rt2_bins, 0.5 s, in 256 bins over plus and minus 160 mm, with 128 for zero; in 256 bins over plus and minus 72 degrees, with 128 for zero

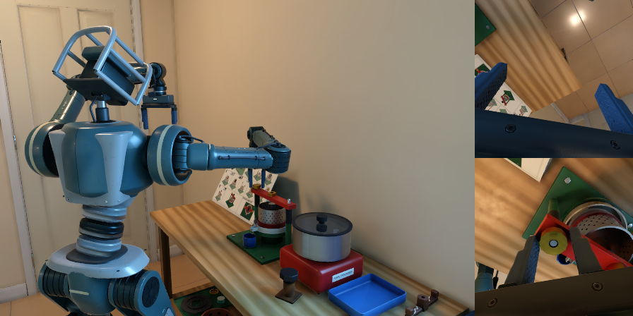R 483 -367 213, 0 0 -100, 3 -100 0, 39. L 352 -15 462, 0 0 -100, 0 100 0, 110. Base. Camera -901 -686 640, 94 27 -22, 27 -96 -2

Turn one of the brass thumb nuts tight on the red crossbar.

0 128 128 128 128 128 117 255 128 128 128 128 128 128 0 128 128 128
